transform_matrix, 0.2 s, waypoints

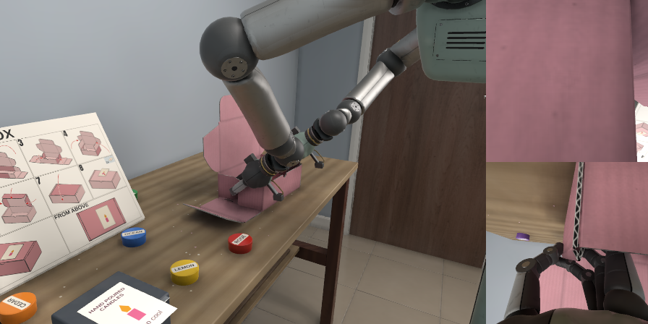R 546 -78 72, 75 6 -66, -21 96 -15, 6, tips 0 -12 143, 23 23 145, 0 12 147, -23 -16 138. L 551 137 33, 75 -2 -66, -6 99 -10, 0, tips 0 6 141, 23 -11 145, 0 -8 145, -23 -6 144. Base. Camera -55 865 423, 59 -75 -30, -78 -63 2
right matrix: -0.622 -0.214 0.753 0.546 -0.257 0.964 0.062 -0.078 -0.739 -0.155 -0.655 0.072; gripper: 0.006; thumb: 0.000 -0.012 0.143; index: 0.023 0.023 0.145; middle: 0.000 0.012 0.147; ring: -0.023 -0.016 0.138
left matrix: -0.660 -0.058 0.749 0.551 -0.112 0.993 -0.022 0.137 -0.742 -0.099 -0.663 0.033; gripper: 0.000; thumb: 0.000 0.006 0.141; index: 0.023 -0.011 0.145; middle: 0.000 -0.008 0.145; ring: -0.023 -0.006 0.144
base: 0.000 0.000 0.000

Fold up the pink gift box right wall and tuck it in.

right matrix: -0.621 -0.250 0.743 0.545 -0.309 0.949 0.061 -0.078 -0.720 -0.191 -0.667 0.066; gripper: 0.000; thumb: 0.000 0.014 0.128; index: 0.023 0.014 0.142; middle: 0.000 -0.009 0.139; ring: -0.023 -0.014 0.139
left matrix: -0.647 -0.043 0.761 0.549 -0.091 0.996 -0.021 0.136 -0.757 -0.082 -0.648 0.020; thumb: 0.000 -0.015 0.128; index: 0.023 0.004 0.139; middle: 0.000 0.002 0.140; ring: -0.023 0.003 0.140
